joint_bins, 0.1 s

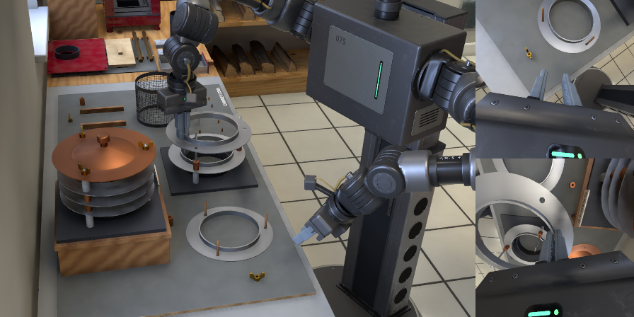R joints 118 18 -116 95 -71 26 -100, 549 -162 221, 0 0 -100, 100 -9 0, 3. L joints 101 57 -115 123 -38 0 -96, 476 215 121, 20 -55 -81, -94 -35 0, 28. Torso joints 725. Base. Camera 1291 1017 1019, -52 -67 -53, -80 60 3

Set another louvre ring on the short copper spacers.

129 136 126 135 128 126 126 0 128 128 128 128 128 128 128 65 128 128 128 128
